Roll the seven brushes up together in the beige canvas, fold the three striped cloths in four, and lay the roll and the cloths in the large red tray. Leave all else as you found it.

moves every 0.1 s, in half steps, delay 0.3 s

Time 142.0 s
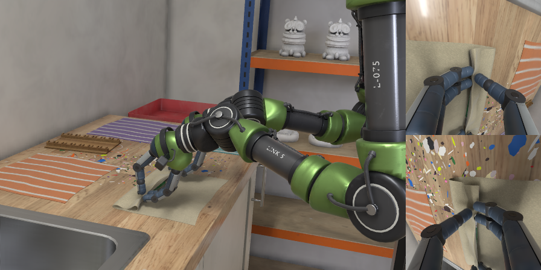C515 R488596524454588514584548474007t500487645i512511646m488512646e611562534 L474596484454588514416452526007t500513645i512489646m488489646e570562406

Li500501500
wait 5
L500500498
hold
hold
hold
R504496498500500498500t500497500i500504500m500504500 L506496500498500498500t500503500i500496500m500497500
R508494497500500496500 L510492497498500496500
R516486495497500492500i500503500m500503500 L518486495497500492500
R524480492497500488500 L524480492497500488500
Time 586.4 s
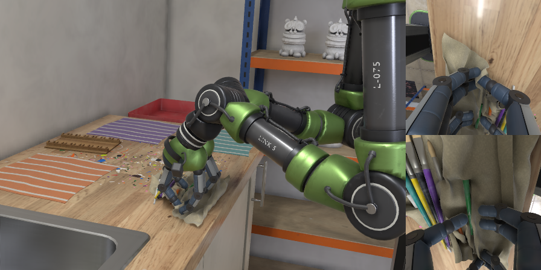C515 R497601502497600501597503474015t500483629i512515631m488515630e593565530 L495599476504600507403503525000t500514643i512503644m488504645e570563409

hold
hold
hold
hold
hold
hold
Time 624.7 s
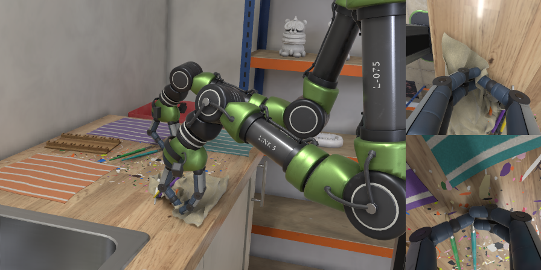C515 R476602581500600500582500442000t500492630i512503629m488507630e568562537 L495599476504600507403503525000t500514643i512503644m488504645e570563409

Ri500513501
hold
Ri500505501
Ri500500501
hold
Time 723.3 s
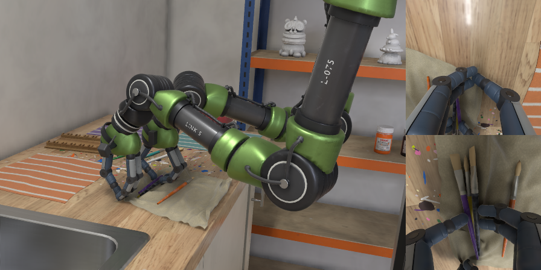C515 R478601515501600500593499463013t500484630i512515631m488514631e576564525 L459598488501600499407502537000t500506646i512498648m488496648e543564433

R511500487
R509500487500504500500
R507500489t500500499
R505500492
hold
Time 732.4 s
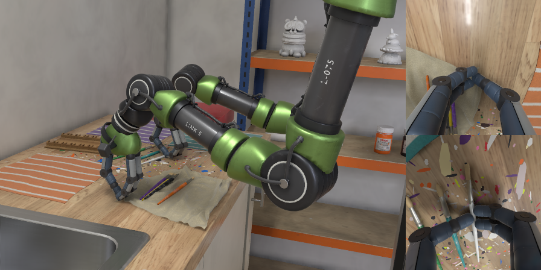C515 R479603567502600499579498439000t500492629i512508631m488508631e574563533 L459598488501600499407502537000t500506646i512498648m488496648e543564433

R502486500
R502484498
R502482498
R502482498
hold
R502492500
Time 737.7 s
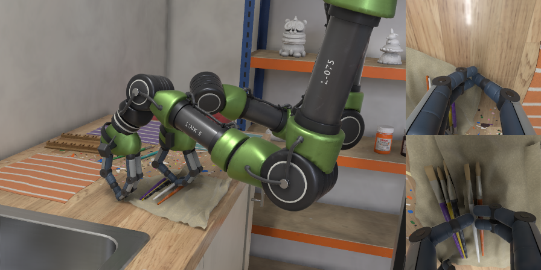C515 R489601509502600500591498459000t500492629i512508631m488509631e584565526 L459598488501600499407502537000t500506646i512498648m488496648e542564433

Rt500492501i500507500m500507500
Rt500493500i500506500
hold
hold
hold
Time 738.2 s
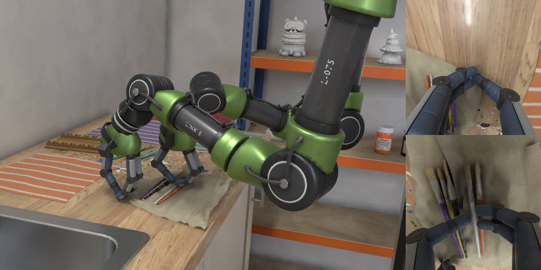C515 R489601509502600500591498459009t500486630i512513631m488513631e584565527 L459598488501600499407502537000t500506646i512498648m488496648e543564433

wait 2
R502490500
R502478502
R503464512500502500500
R502456526500504500500
R495458550500506500500
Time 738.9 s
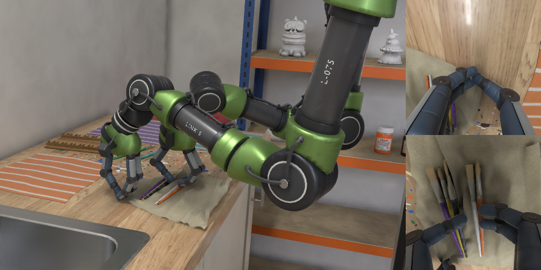C515 R489600509502600500591498459016t500482629i512516631m488516631e584565526 L459598488501600499407502537000t500506646i512498648m488496648e543564433

R487466571500506500500
R480474588500506500500
R476482594500506500500
R474486598500506500500
R472490598502506500500
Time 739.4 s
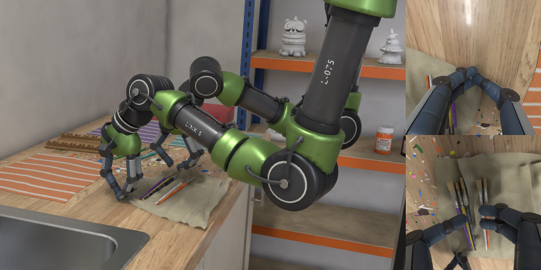C515 R488593516502600499590498456016t500482629i512516631m488516631e582565527 L459598488501600499407502537000t500506646i512498648m488496648e543564433

R472492598502508500500
R470496596502508502500
R468498596502508502500
R466502594502508502500
R462506593500508500500
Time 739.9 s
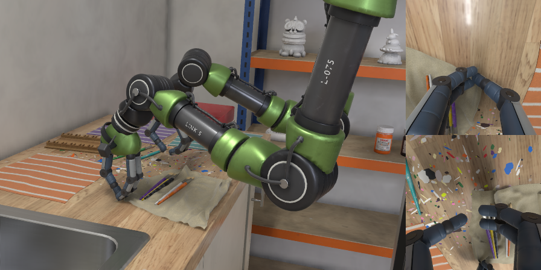C515 R481590538502600499588497452016t500482629i512516631m488516631e577564528 L459598488501600499407502537000t500506646i512498648m488496648e543564433

R462510591500508500500
R464516587502508500500
R469520582502508502500
R478526566502508502500
R487530549
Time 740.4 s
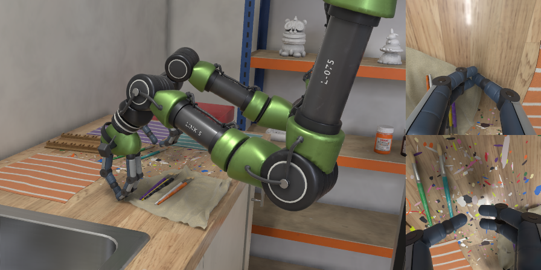C515 R474591558502600499585497447016t500482629i512516631m488516631e569563532 L459598488501600499407502537000t500506646i512498648m488496648e543564433

R494526528
R499522516
hold
hold
hold
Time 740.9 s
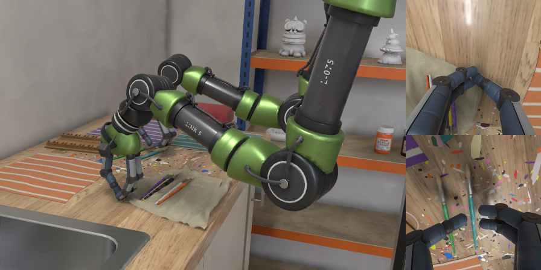C515 R470597569502600499583498444016t500482629i512516631m488516631e564561536 L459598488501600499407502537000t500506646i512498648m488496648e543564433

R502500498500502500500
hold
hold
hold
R502504500
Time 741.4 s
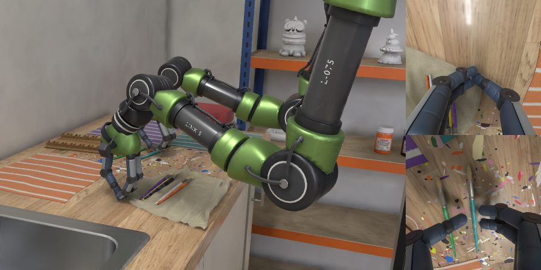C515 R470598570502600499582498443016t500482629i512516631m488516631e564561536 L459598488501600499407502537000t500506646i512498648m488496648e543564433

R502512500
R502518500
R502520500
R502516500
R500512498
hold
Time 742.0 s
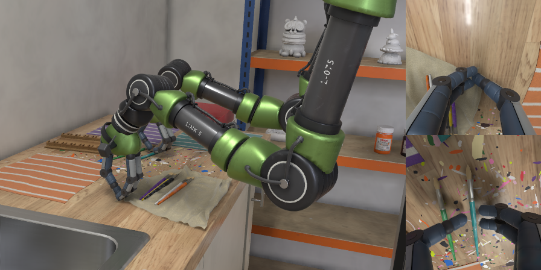C515 R470601570502600499582498443016t500482629i512516631m488516631e564561536 L459598488501600499407502537000t500506646i512498648m488496648e543564433

R502502498
hold
hold
Rt500505500i500495500m500495500
hold
Ri500495500m500495500
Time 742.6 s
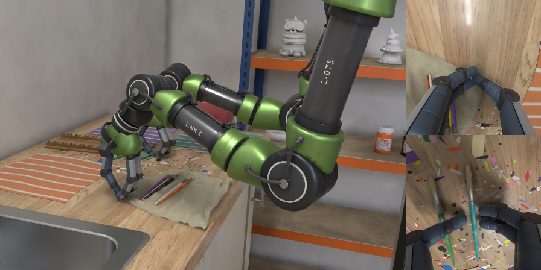C515 R469603570502600499582498443016t500482629i512516631m488516631e565561536 L459598488501600499407502537000t500506646i512498648m488496648e543564433

Rt500505500i500495500m500495500
Rt500505500i500495500m500495500
Ri500495500m500495500
Rt500500499i500499500m500499500
Rt500502498i500498498m500498498
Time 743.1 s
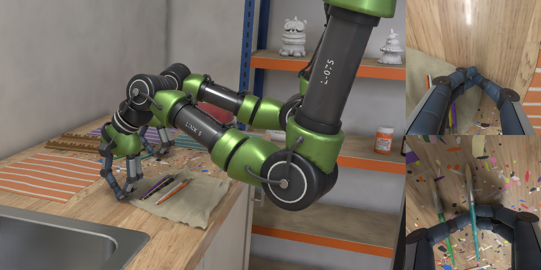C515 R469603570502600499582498443004t500489629i512510631m488510631e565561536 L459598488501600499407502537000t500506646i512498648m488496648e543564433

Rt500503498
Rt500504498i500498498m500497498
hold
Ri500497499
Rt500502499
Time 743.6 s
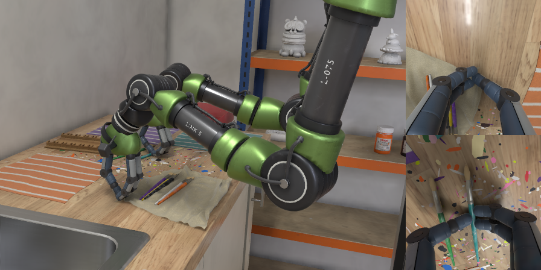C515 R469603570502600499582498443001t500490629i512508631m488508631e565561536 L459598488501600499407502537000t500506646i512498648m488496648e543564433

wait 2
R502496500
R502492500
R502488500
R502484498
R502482498
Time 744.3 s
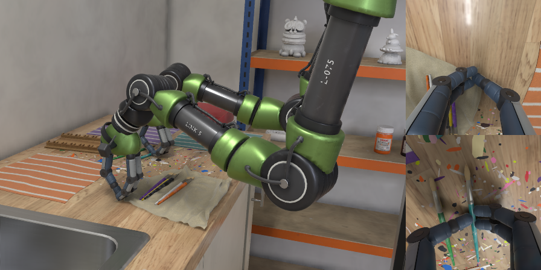C515 R470603570502600499582498443001t500491628i512508631m488508631e565561536 L459598488501600499407502537000t500506646i512498648m488496648e543564433

R500482498
R500486500
hold
hold
hold
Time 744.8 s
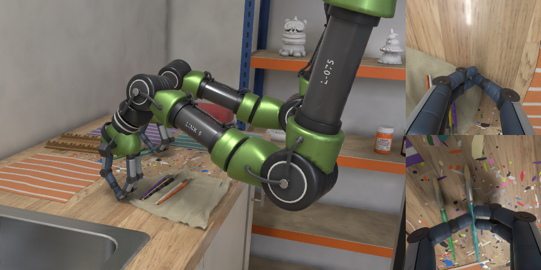C515 R470600570502600499582498443001t500491628i512508631m488508631e564561536 L459598488501600499407502537000t500506646i512498648m488496648e543564433

R506492494
R509486489500498500500
R513478483
R516472477
R522472468500498500500
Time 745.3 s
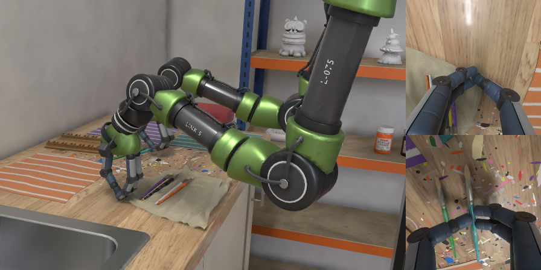C515 R469599570502600499582498443001t500491628i512508631m488508631e564561536 L459598488501600499407502537000t500506646i512498648m488496648e543564433

R527476458500496500500
R537482447500494500500
R544488439500492500500t500501500i500497497
R550490433500492500500
R553492428500492500500
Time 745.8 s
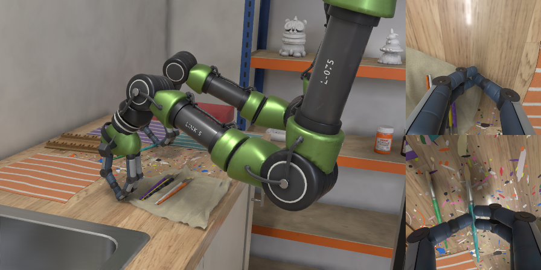C515 R474594563502600499583498445001t500491628i512508631m488508631e567562534 L459598488501600499407502537000t500506646i512498648m488496648e543564433

R555494426498492500500
R555494424498490498500
R551496420498490498500
R545496419500490500500
R532496414500490500500
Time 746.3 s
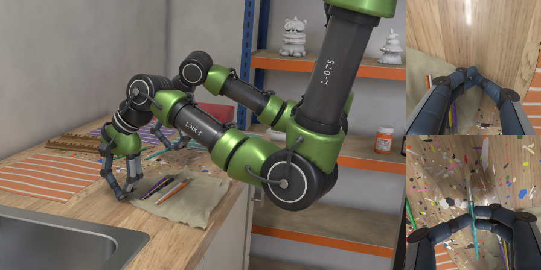C515 R484592549501600500586499450001t500490629i512508630m488508631e578564530 L460598488501600499407502537000t500506646i512498648m488496648e543564433

R522498410500490500500
R508500409
R496502410498494500500
R488504415
R487506419
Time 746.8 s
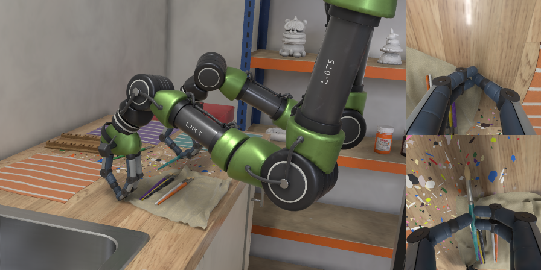C515 R491592532502600500590499456001t500490629i512508630m488508631e587565528 L460598488501600499407502537000t500506646i512498648m488496648e543564433

R487508429498498498500
R488510439
R491516455500498500500
R494522468
R497524482
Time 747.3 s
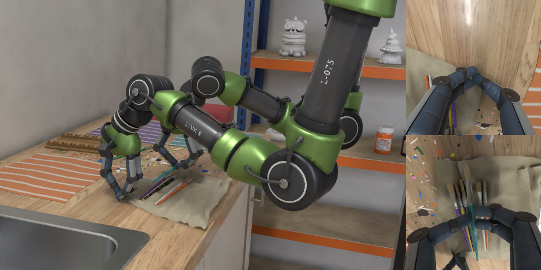C515 R488593515502600499591498458001t500490629i512508630m488508631e583565527 L459598488501600499407502537000t500506646i512498648m488496648e542564433

R499520490
R502514496
R502506498
hold
hold
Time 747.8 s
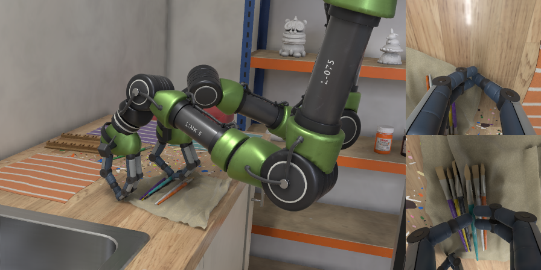C515 R487597510502600500591498459001t500490629i512508630m488508631e582565526 L459598488501600499407502537000t500506646i512498648m488496648e543564433

R502504500
R502510500
R502512500
R502512500
hold
hold
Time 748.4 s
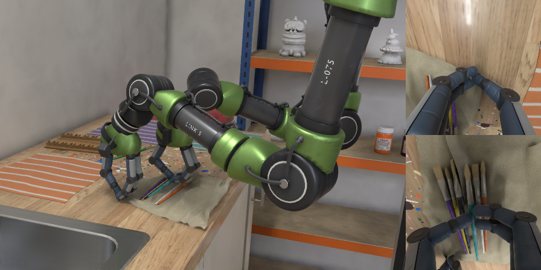C515 R487599510502600499591498459001t500490629i512508630m488508631e582565526 L459598488501600499407502537000t500506646i512498648m488496648e543564433

hold
hold
Rt500501500i500498499m500498499
Rt500499500i500499500m500499500
Rt500498500i500502500m500502500
Rt500497500i500503500m500503500
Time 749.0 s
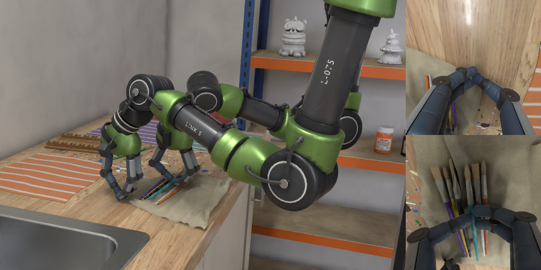C515 R487600510502600499591498459001t500490629i512508630m488508631e583565526 L459598488501600499407502537000t500506646i512498648m488496648e543564433

Rt500496500i500505500m500505500
Rt500495500i500506500m500507500
hold
hold
hold
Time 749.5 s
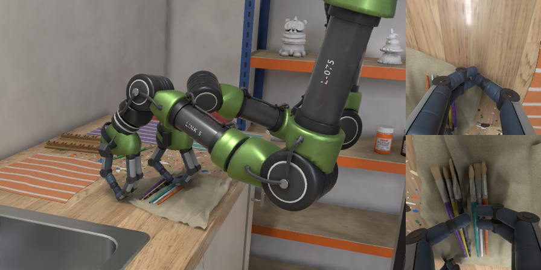C515 R487600510502600499591498459008t500486629i512512631m488512631e583565526 L459598488501600499407502537000t500506646i512498648m488496648e543564433

hold
hold
hold
R502488500
R502476504
R501462516500502500500
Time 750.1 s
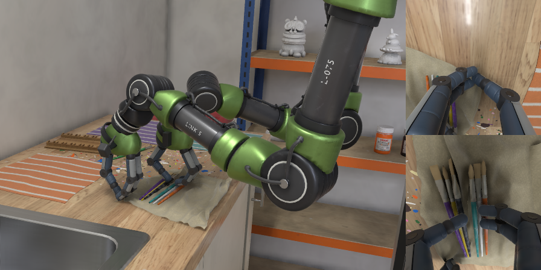C515 R487600510502600499591498459015t500483629i512516631m488516631e583565526 L459598488501600499407502537000t500506646i512498648m488496648e543564433

R498458532500504500500
R486460557500506500500
R475468580500508500500
R464476595500510500500
R461482601500510500500
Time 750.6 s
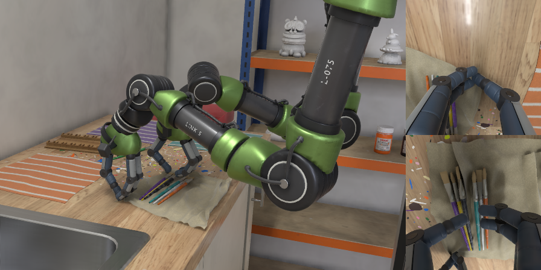C515 R487595512502600499591498458016t500483629i512516631m488516631e582565526 L459598488501600499407502537000t500506646i512498648m488496648e543564433

R457488601500508500500
R457492603502508500500
R455492601502508502500
R455496601502508502500
R453498599502510502500
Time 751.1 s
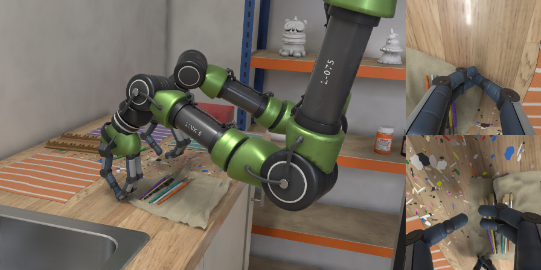C515 R479591533502600498588497452016t500483629i512516631m488516631e575564527 L459598488501600499407502537000t500506646i512498648m488496648e543564433

R451502600502510500500
R448506598500510500500
R448510596500510500500
R452514591502510502500
R458518585502510502500
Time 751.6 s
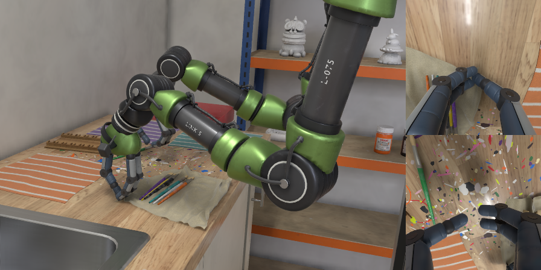C515 R468591553502600499584497446016t500483629i512516631m488516631e565562532 L459598488501600499407502537000t500506646i512498648m488496648e543564433

R469524570502508502500
R482528553
R490528533502504502500
R497524518
R500514506500502500500
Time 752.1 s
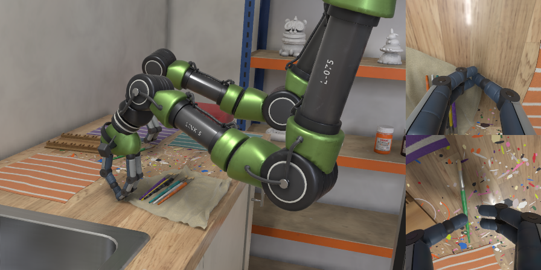C515 R460594570502600499581497441016t500483629i512516631m488516631e554557538 L459598488501600499407502537000t500506646i512498648m488496648e543564433

hold
hold
hold
R502506500
R502512500
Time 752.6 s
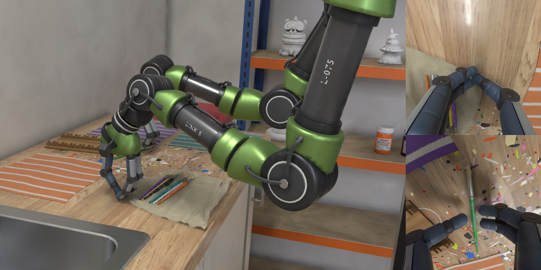C515 R458598574502600499580498440016t500483629i512516631m488516631e553557539 L459598488501600499407502537000t500506646i512498648m488496648e543564433

R502518500
R502520498
R502518498
R502512498
hold
hold
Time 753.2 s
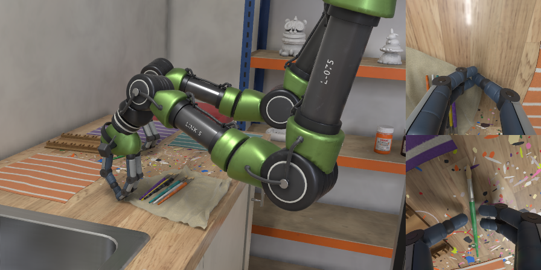C515 R458601574502600499580498440016t500483629i512516631m488516631e553557539 L459598488501600499407502537000t500506646i512498648m488496648e543564433

hold
hold
Rt500505500i500495500m500494499
hold
Ri500495500m500495500
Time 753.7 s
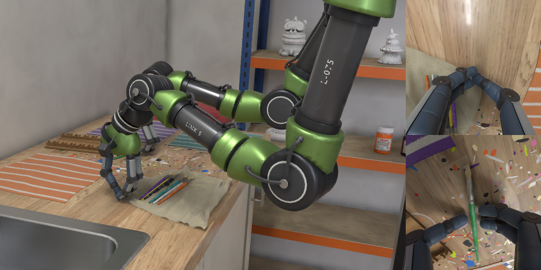C515 R458603574502600499580498440016t500483629i512516631m488516631e553557539 L459598488501600499407502537000t500506646i512498648m488496648e543564433

Rt500505500i500495500m500495500
Rt500505500i500495500m500495500
Ri500495500m500495500
Rt500500499i500499499m500499499
Rt500502498i500498498m500498498
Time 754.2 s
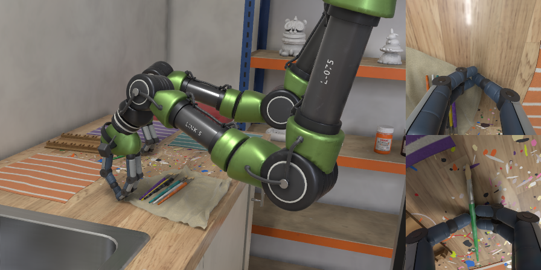C515 R458603574502600499580498440006t500488629i512511631m488511630e553557539 L459598488501600499407502537000t500506646i512498648m488496648e543564433

Rt500503497
Rt500504498i500497499
hold
Ri500497499m500497499
Ri500497498
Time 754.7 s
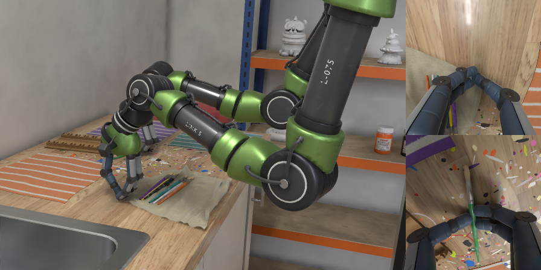C515 R458603574502600499580498440002t500490629i512509631m488509630e553557539 L459598488501600499407502537000t500506646i512498648m488496648e543564433

hold
hold
R502496500
R502492500
R502488500
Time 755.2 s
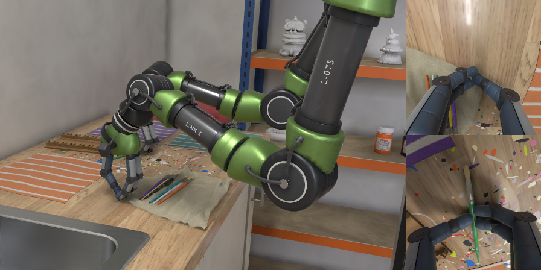C515 R458603574502600499580498440001t500491629i512509631m488509631e553557539 L459598488501600499407502537000t500506646i512498648m488496648e543564433

R502484500
R502482498
R502482498
R500486498
hold
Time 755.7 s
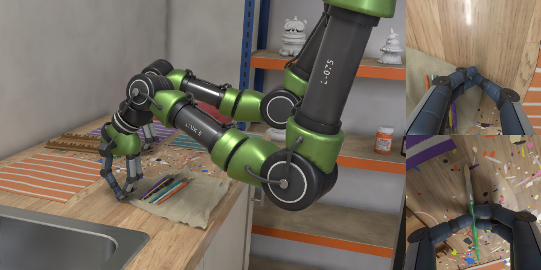C515 R458601574502600499580498440001t500491629i512509631m488509631e553557539 L459598488501600499407502537000t500506646i512498648m488496648e543564433

hold
hold
R506492496
R511486489500498500500
R515478483
R518474477500496500500
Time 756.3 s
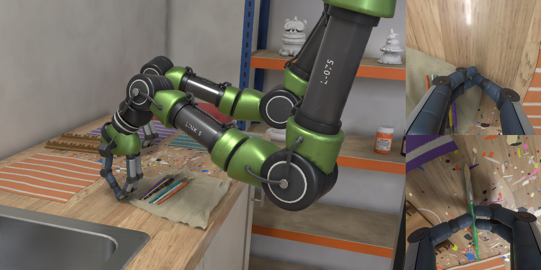C515 R458599574502600499580498440001t500491629i512509631m488509631e553557539 L459598488501600499407502537000t500506646i512498648m488496648e543564433

R526472470t500502500m500497498
R534476462500494500500
R541480451500494500500
R548486443500492500500
R556490438500492500500
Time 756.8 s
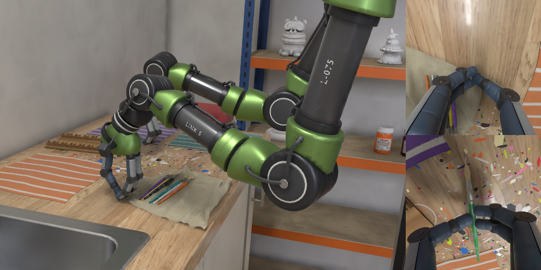C515 R461595571502600499581498441001t500491629i512509631m488509631e555558538 L459598488501600499407502537000t500506646i512498648m488496648e543564433

R562492434500492500500
R564492434500492500500
R566494431500490500500
R563494430498490500500
R561496428498490498500
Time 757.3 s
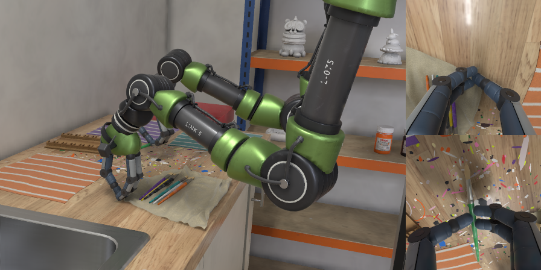C515 R471593560502600500584498445001t500491629i512509631m488509631e566562533 L459598488501600499407502537000t500506646i512498648m488496648e543564433

R557496424498490498500
R551496420500490498500
R541498417500490500500
R528498414500490500500
R514500409498492500500
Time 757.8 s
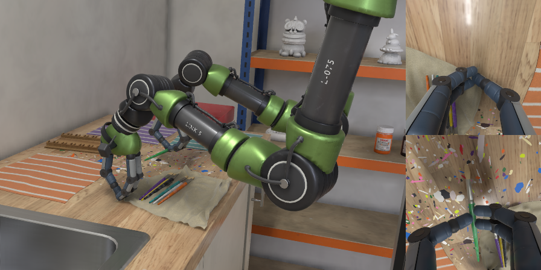C515 R483592545502600499587498451001t500491629i512509631m488509631e579564529 L459598488501600499407502537000t500506646i512498648m488496648e543564433

R502502410498494500500
R494502412
R491504418500496500500
R489506429
R490510439
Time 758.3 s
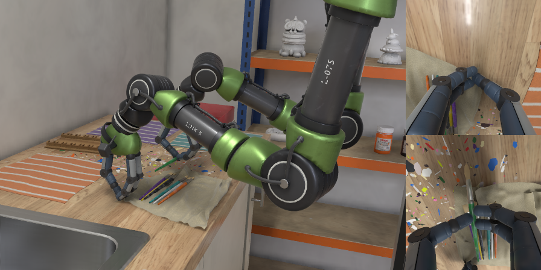C515 R488592529502600500590498456001t500491629i512509631m488509631e584565528 L460598488501600499407502537000t500506646i512498648m488496648e542564433

R491514453498498500500
R494520466
R497522480
R499520488
R502514494
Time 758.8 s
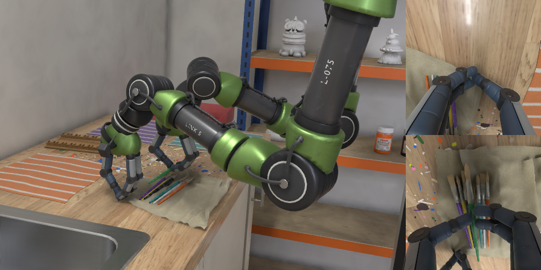C515 R486593513502600500591498458001t500491629i512509631m488509631e581564526 L459598488501600499407502537000t500506646i512498648m488496648e542564433

hold
R502502500
hold
hold
R502504500
